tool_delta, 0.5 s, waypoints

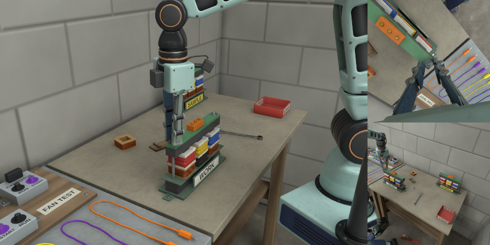R -25 357 739, -1 100 0, 47 1 -88, 24. Base. Camera 530, 0 40 91, 100 0 0

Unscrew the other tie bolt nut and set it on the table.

R500500500500500500476 B500500500
